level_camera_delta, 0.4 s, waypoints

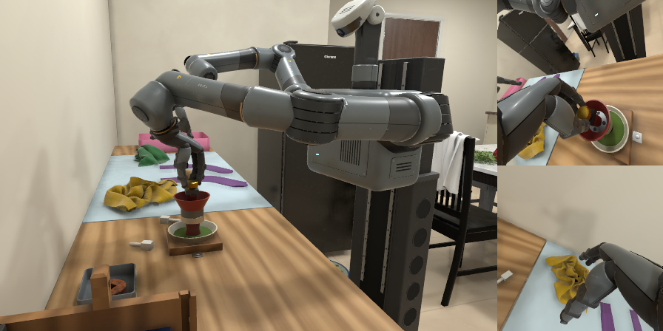R -246 165 1161, 1 100 0, -100 1 1, 96, tips 17 -13 122, 29 107 123, 6 107 125, -13 41 66. L -144 237 871, 0 100 1, -50 1 -87, 23, tips 17 -28 123, 26 -70 126, 6 -64 125, -14 -43 56. Base. Camera 1204, 0 22 98, 100 -1 0

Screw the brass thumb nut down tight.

R500499499500500500499t500500500i500500500m500500500r500500500 L499499497500404500513t500506500i500495499m500491499r500502507 B500500500
